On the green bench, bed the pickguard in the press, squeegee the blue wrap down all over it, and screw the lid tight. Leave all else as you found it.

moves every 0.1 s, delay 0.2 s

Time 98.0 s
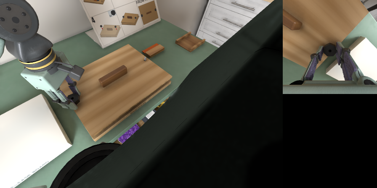C555 R447586306500600500472500404037e406546228 E459556

R499500500500556500500e500500500
R499499501500557500500e501498500
R499499501500557500500e498505504
R499499501500553500500
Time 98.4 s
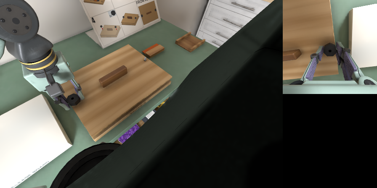C555 R447586306500600500411500455037e406546228 E459556

R499499501500534500500
R499499501500512500500
hold
hold
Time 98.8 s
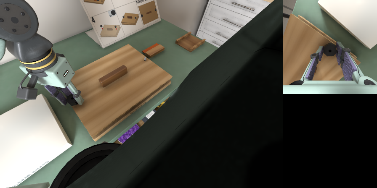C555 R447586306500600500403500524037e404551231 E459556

R499499501501477500514e506485489
R499499501501453500500
R499499501500443500500e517464482
R500500500500441500500
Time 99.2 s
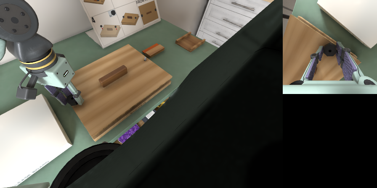C555 R447586306500600500401500514038e405550230 E459556

R500500500500443500500e511480491
R500500500500443500500e502496499
R499500500500443500500e499502500
R500500500500443500500e498504500
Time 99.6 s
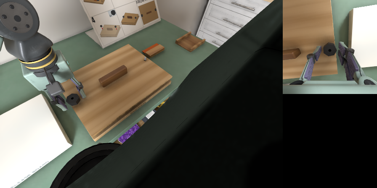C555 R447585306500600500423500436051e411537224 E459556

R500500500501443500500e500501500
R500500500500443500500e500499499
R500500499500444500500e500500500
R500500500500444500500e500500500
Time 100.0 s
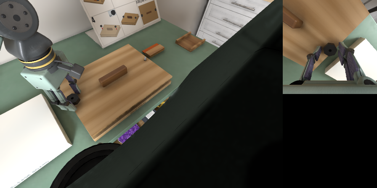C555 R447585306500600500497500400051e411537224 E459556

R500500500500444500500e499502501
R500500500500443500500e500500500
R500500500500443500500e501498499
R500500500500443500500e501499500
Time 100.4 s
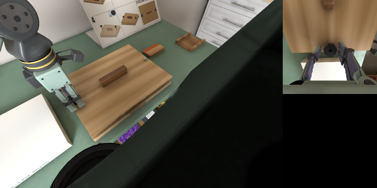C555 R447586306500600500571500430051e411537224 E459556

R500500500500444500500e500500500
R500500500500442500500e498503501
R500500500500442500500e500500500
R500500500500444500500e501499499
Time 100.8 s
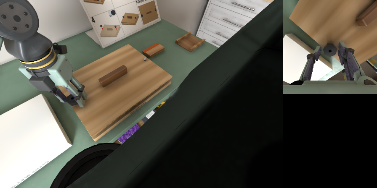C555 R447585306500600500600500505051e411537224 E459556

R500500500500443500500e501499500
R500500500500443500500e501499500
R500500500500444500500e499502501
R500500500500450500478e499502501
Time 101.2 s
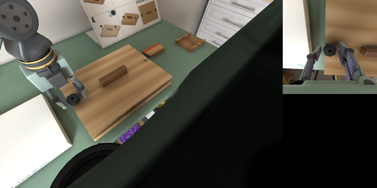C555 R447586306500600500562500579051e411537224 E459556

R500500500500489500500
R500500500500532500500
R500500500500552500500
R500500500500557500500e491519511
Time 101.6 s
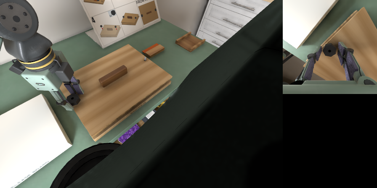C555 R447585306500600500511500599046e410539225 E459556

R500500500500558500500e498504504
R500500500500558500500e500499501
R500500500500557500500e499502502
R500500500500557500504e501499500
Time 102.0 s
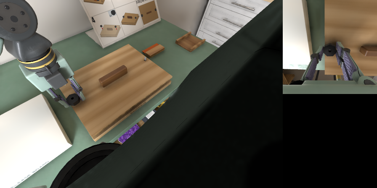C555 R447585306500600500579500562036e406546228 E459556

R500500500500557500500e502496499
R499500500500556500500e502496498
R499500500500557500500e500499498
R499500500500558500500e499502500
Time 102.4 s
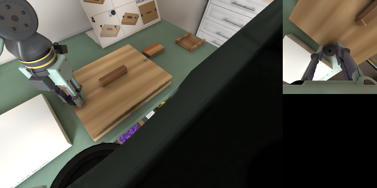C555 R447585306500600500599500483036e406546229 E459556

R499500500500557500500e498504501
R499500500500556500500e500500500
R499500500500557500500e500500499
R499500500500558500500e499502500
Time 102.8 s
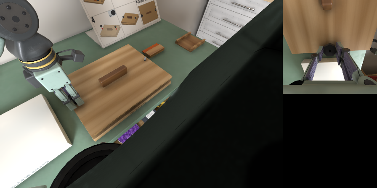C555 R447585306500600500554500416036e406546229 E459556

R498500501500558500500e498504501
R498500501500556500500e500500499
R499500501500557500500e502495497
R499500501500557500500e502495498
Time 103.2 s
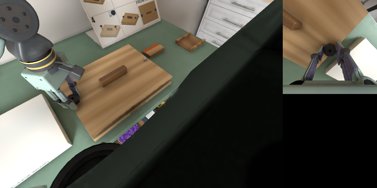C555 R447586306500600500473500404036e406547229 E459556

R499500501500556500500e499501500
R499500501500556500500e498504502
R499500501500557500500e494514508
R499500502500553500500
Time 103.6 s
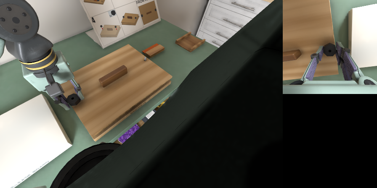C555 R447586306500600500406500465036e406547229 E459556

R499500502500533500500
R500499502500513500500
hold
hold
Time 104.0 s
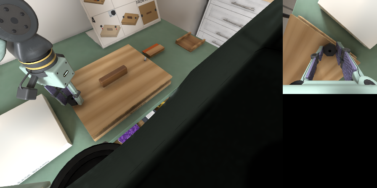C555 R447586306500600500403500525036e403554233 E459556

R500499501501476500515
R500499501501453500500e512471483
R500499501500444500500
R499500501500443500500e518463482
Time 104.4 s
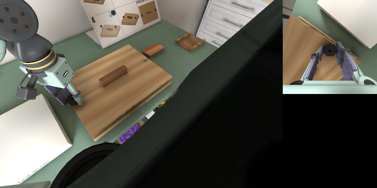C555 R447586306500600500401500514036e404552232 E459556

R499500500500442500500e514474487
R500500500501442500500e508486492
R500500500501444500500e503496496
R500500500500443500500e500499499
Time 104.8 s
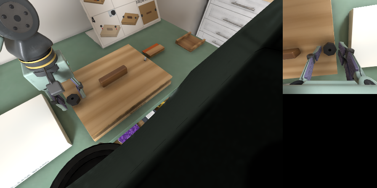C555 R447585306500600499424499435051e411538225 E459556

R500500500500443500500e498504502
R500500500500443500500e498503501
R500500500500443500500e501498499
R500500500500442500500e500500500
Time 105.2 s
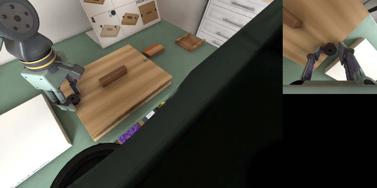C555 R447585306500600500496500400051e411537224 E459556

R500500500500442500500e499502500
R500500500500443500500e498503500
R500500500500444500500e500500500
R500500500500443500500e502497499
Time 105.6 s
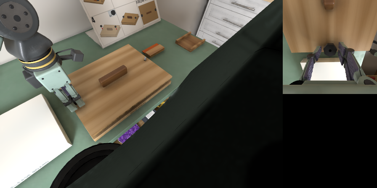C555 R447585306500600500572500431051e411537224 E459556

R500500500500444500500e500500500
R500500500500444501500e499501501
R500500500500443501500e499502501
R500500500500443500500e500500500
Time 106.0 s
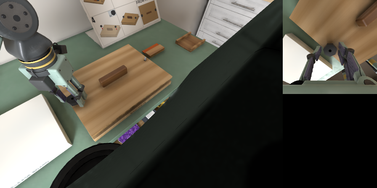C555 R447585306500600500600500506051e411537224 E459556

R500500500500443500500e502496498
R500500500500442500500e500499499
R500500500500443500500e499502500
R500500500500452500478e496507502
